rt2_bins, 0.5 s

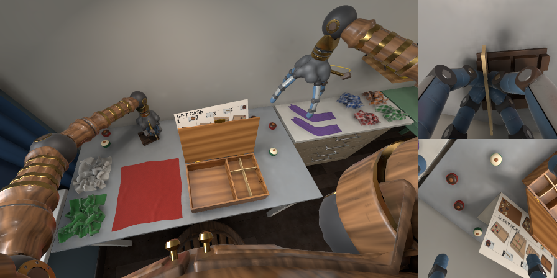R 584 -503 415, 0 0 -100, 0 100 0, 195, tips 0 -110 179, 109 0 179, 0 109 179, -109 0 179. L 796 213 50, 0 0 -100, -88 48 0, 1, tips 0 11 176, 13 -1 175, 2 -10 177, -11 1 176. Base. Camera 108 -16 910, 55 -11 -83, -19 -98 0

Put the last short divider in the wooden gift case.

0 128 128 128 128 128 128 0 128 128 128 128 128 128 128 128 128 128 128 128 128 128 151 128 128 128 255 129 128 128 127 128 127 128 128 128 128 127 128 128 128 128
